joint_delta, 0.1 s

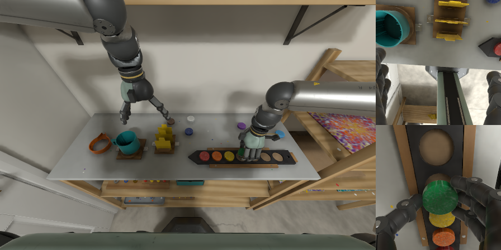R joints 115 52 -120 124 -73 7 -22, 437 -261 55, 0 0 -100, -100 0 0, 43, tips 0 -29 145, 23 24 146, 0 32 147, -23 24 146. L joints 144 29 -123 114 -69 41 -101, 462 150 256, 0 0 -100, 0 -100 0, 126, tips 0 76 145, 23 -74 147, 0 -74 147, -23 -74 147. Torso joints 702. Base. Camera 134 0 568, 68 0 -74, 0 -100 0

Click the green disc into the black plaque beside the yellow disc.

R482499495495511482496485t500505499i500501500m500494499r500500500 B500500500
